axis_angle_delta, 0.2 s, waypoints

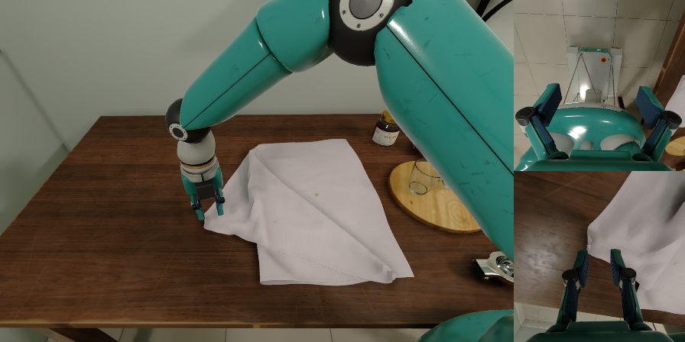R 469 -483 52, 0 0 -100, -95 -31 0, 30. L 437 -36 232, 0 0 -100, 0 -100 0, 96. Camera 357 -134 506, 1 -72 -69, -100 0 -1

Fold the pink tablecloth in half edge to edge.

right position: 0.2 -0.1 -0.2; rotation: 0.01 0.00 -1.00 1.8
left position: 0.0 0.0 0.0
